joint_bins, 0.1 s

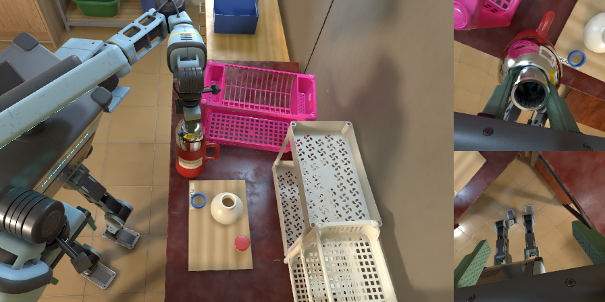R joints 129 40 -59 123 -56 115 -86, 320 -176 485, 0 0 -100, 0 -100 0, 110. L joints 135 86 -104 141 -84 93 95, 305 347 285, -1 1 -100, 63 -78 -1, 43. Torso joints 430. Base. Camera 627 -236 1211, -15 50 -85, 90 43 9

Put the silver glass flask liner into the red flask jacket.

128 128 128 128 128 128 128 255 119 128 123 128 116 119 128 78 128 128 128 128
